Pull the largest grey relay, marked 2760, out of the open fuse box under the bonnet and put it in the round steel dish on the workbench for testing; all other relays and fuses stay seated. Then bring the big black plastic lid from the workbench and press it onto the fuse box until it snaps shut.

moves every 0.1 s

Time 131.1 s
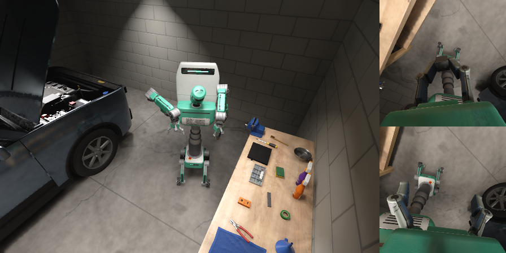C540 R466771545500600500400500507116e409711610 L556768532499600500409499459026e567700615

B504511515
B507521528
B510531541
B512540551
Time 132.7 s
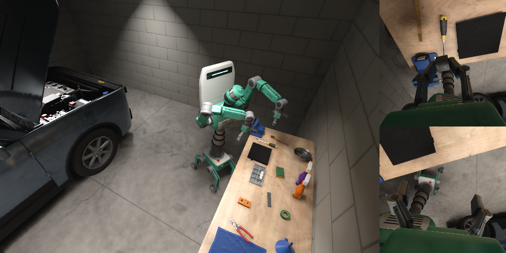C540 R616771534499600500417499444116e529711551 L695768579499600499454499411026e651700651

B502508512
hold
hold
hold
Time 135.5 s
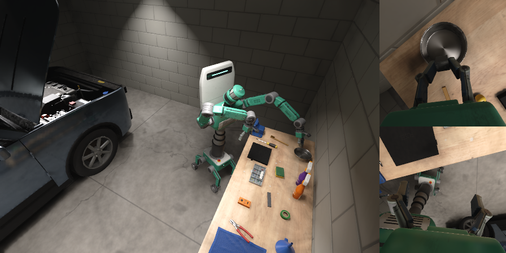C540 R617771535500600500418500443116e533710551 L755804544525591466420500440026e694730630

hold
hold
hold
hold
L500504498
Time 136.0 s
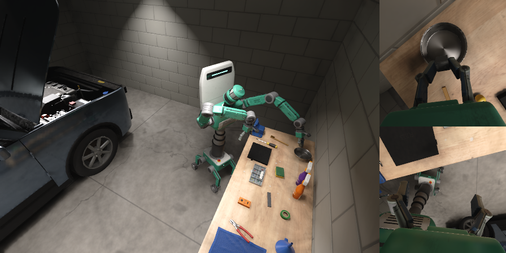C540 R617771535500600500418500443116e533710551 L755804544526591466420500440026e694730630

L503511494
L505519490500501500500
L507523488
L507523489
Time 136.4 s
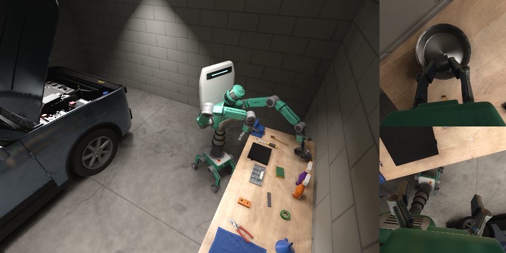C540 R617771535500600500418500443116e533710551 L758813540525591467420500440026e697737625

L505520492
L502516496
L500513499
L499509500
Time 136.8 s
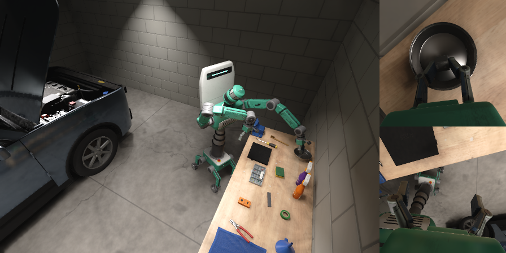C540 R617771535500600500418500443116e533710551 L759821537525591466420500440026e698744622

L500506500500500500524
hold
L499499501
hold
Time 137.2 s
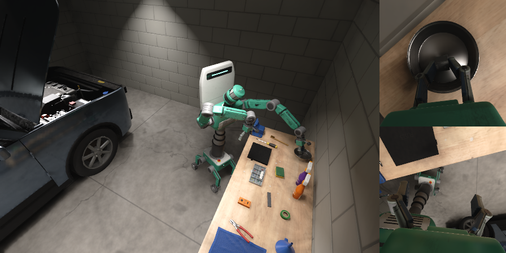C540 R617771535500600500418500443116e533710551 L759822537525591466420500440032e699745622

hold
hold
L499499501
hold
hold
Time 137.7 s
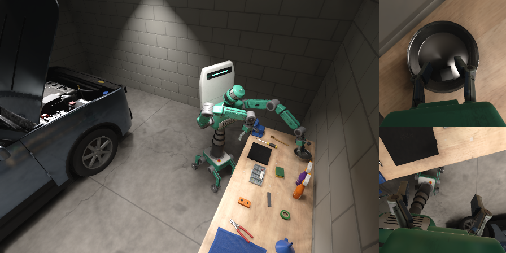C540 R617771535500600500418500443116e533710551 L759822537525591466420500440050e699745622

hold
R502502503500503499497 L496491505
R506506505500507498490 L493482509
R510510508500512497500 L490471514
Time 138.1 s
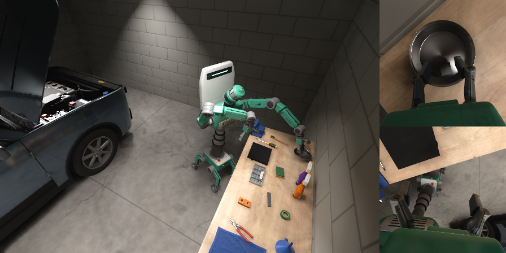C540 R619773536502600500414502449106e534710551 L757818539525591466420500440050e698741623

R513513509500515496488 L486466517
R514515509500516495500 L480467515500503500500
R514516509500516495493 L473472511501506502505
R514515508500516495500 L465482504502513504500
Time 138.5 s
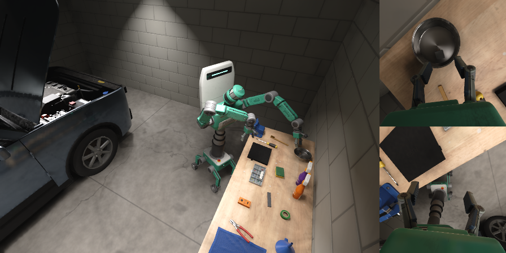C540 R625780539508600499404508471092e538708554 L748805545521591465416499446050e693728631

R514515509500516495493e512500503 L458491497502521506509
R514515509500516495500 L453498493502524507500
R514515508500516495493 L452500493502524507503
R514515508500516495500 L450500492502524507500
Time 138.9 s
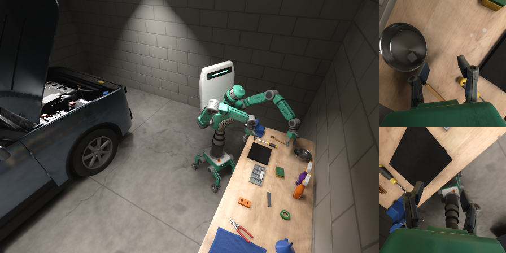C540 R632788543515599496401515496078e543707558 L727804542500593464403492478062e695725635

R514515509500515495493 L450500492502524507504
R514515509500515495500 L450501491502525507500
R514514509500516495494 L450501491502525508504
R513514509500516495500 L450500492502524508500
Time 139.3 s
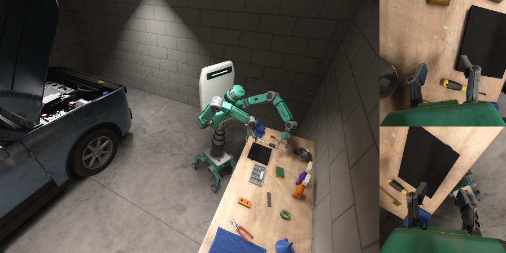C540 R639795546520598492404521519064e551706564 L706805538478593471403481515070e697729633

R513514509500516495493 L451500493502524507504
R513515508500516495500 L451500493502524507500
R513515508500515496496e522502512 L452500492502523507500
R511512507500512497500e519503509 L460500494502519506500
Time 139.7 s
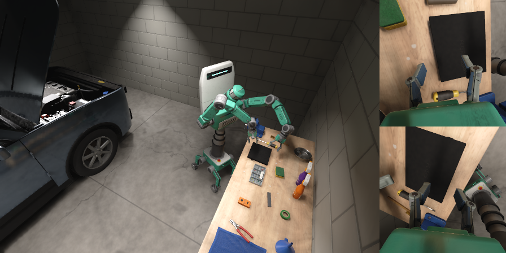C540 R645802550524596487413527541053e560705572 L685806534461591486416471546074e695735626

R507508505500509497500e514503508 L471500496501513504500
R503503503500505498500e508502504 L485499499500507502500
L494498500500502501503
hold
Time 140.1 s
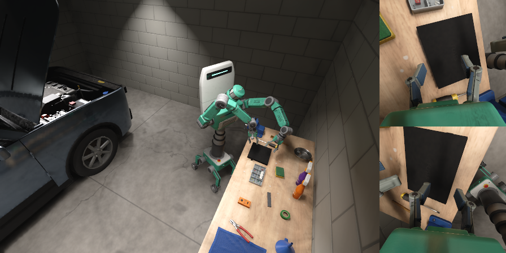C540 R647804551525596485416529547053e563705575 L680806534457590490422468553074e693738622

hold
L500498501
hold
hold
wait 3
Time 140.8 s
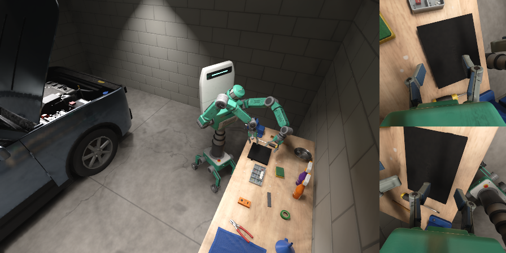C540 R647804551525596486416529546053e563705575 L680806534457590490421468553077e693738622

R499497502
hold
hold
hold
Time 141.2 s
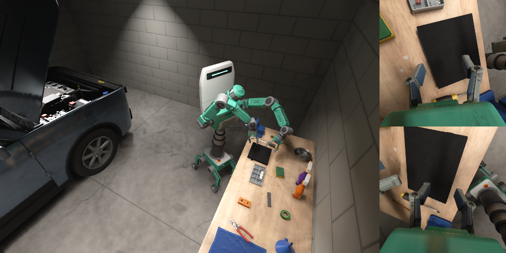C540 R647803551525596486416529546053e563705575 L680806534457590490421468553077e693738622

R499506500 L499506501
R499514500 L499514501
R500524500 L500524500
R500529500501500499500 L501529500
